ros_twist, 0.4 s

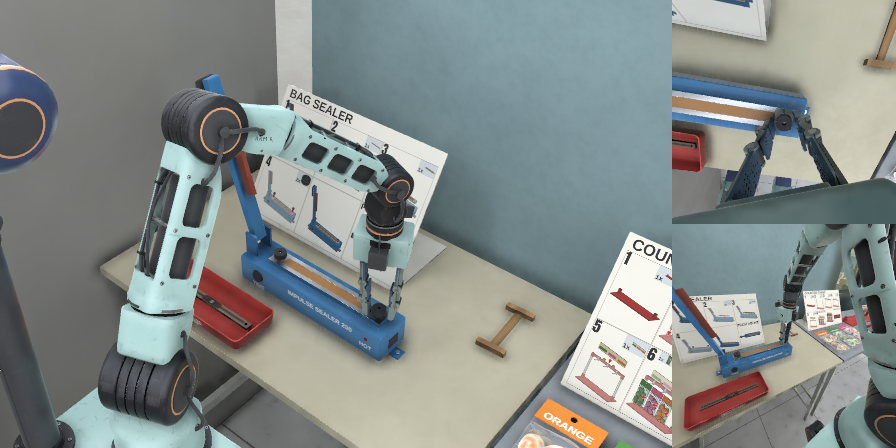R 494 -76 97, 0 0 -100, 38 -93 0, 34. Base. Camera -425 -657 1143, 63 47 -62, 61 -80 1

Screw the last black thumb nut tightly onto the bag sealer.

twist: {linear: {x: -0.001, y: 0.006, z: -0.001}, angular: {x: 0.01, y: 0.01, z: 1.52}}
gripper: {position: 0.034}
cmd_vel: {linear: {x: 0.000, y: 0.000}, angular: {z: 0.000}}
